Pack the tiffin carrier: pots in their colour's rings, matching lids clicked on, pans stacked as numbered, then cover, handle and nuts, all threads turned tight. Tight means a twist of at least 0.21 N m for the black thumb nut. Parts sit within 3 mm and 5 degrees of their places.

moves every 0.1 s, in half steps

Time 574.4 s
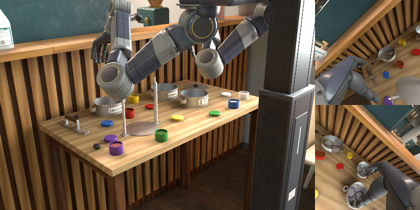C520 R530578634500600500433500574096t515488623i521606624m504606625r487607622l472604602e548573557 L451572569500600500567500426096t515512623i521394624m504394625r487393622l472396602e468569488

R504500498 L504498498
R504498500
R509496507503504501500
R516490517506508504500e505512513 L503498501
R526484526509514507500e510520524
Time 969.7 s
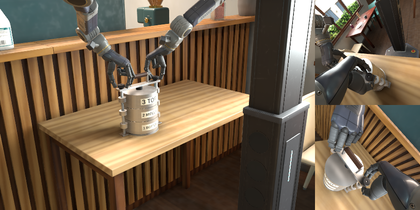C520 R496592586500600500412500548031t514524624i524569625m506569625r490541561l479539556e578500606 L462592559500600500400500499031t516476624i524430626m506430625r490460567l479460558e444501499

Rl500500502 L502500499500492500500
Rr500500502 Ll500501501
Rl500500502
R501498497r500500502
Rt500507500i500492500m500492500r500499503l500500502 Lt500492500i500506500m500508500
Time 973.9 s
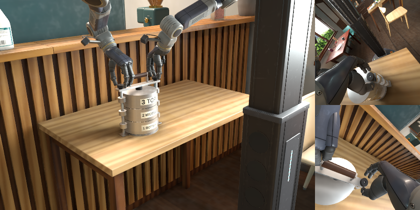C520 R496589586500600500453500588036t514521625i524572625m506572625r490540563l478539557e571511602 L462589559500600500415500553036t516479624i524427626m506427625r490460565l479461559e454501512

R512418504r500500502l501500502e518458517 L497432497
R536416515500498500500r500500502e548450522 L481434497500490500500l500500501
R574436533500494500500r500500502e592442523 L462454498500476500500
R601462545500492500500l500500501e624450512 L444474495499460498500
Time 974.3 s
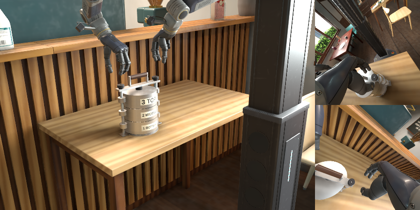C520 R504573591500600501451499587036t515521624i524572625m506572625r490540565l479539559e582500607 L457577559500600500411500545036t516479624i524427626m506427625r490459566l479461560e449493508

R609482551500492500500e635454497 L426482489500448500500
R595494543500492500500e617462485 L428486477500442500500
R568498529e582470484 L444488462500444500500
R536498514499498498500 L462490449500446500500
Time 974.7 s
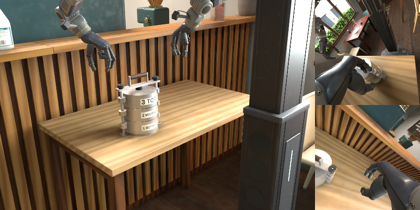C520 R524571600500600501447499585036t515521624i524572625m506572625r490540566l479539559e607492605 L443574555500600499400500506036t516479624i524427626m506427625r490459566l479461560e441492495

R512498504 L477490443502446499500
L491490435503444501500
R499500498500500500500 L504488425501442502500e476454378
L514488427500448500500
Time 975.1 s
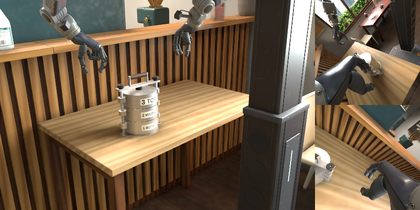C520 R526570601500600500446500584036t515521624i524572625m506572625r490540566l479539559e609491604 L440572543499600500405500469036t516479624i524427626m506427625r490459566l479461560e433484470

L517492441499462498500
L514496464499478498500
L505498485500492500500
hold
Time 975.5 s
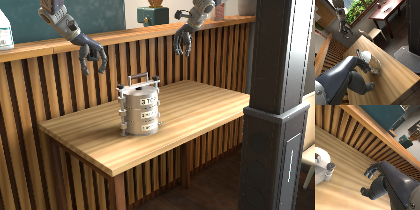C520 R526570601500600500446500584036t515521624i524572625m506572625r490540566l479539559e609491604 L442570532500600500416500446036t516479624i524427626m506427625r490459566l479461560e433479458

hold
hold
hold
hold
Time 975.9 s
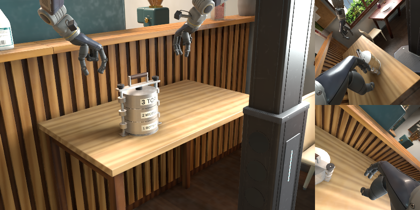C520 R525571601500600500446500584036t515521624i524572625m506572625r490540566l479539559e609491604 L442571532500600500416500446036t516479624i524427626m506427625r490459566l479461560e433479458

hold
L502500499
hold
hold
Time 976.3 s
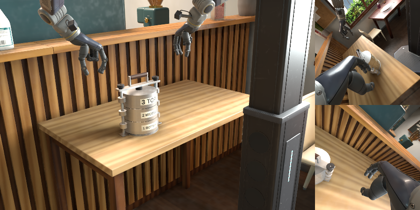C520 R526570601500600500446500584036t515521624i524572625m506572625r490540566l479539559e609491604 L442571532500600500416500446036t516479624i524427626m506427625r490459566l479461560e433479458

hold
hold
hold
hold
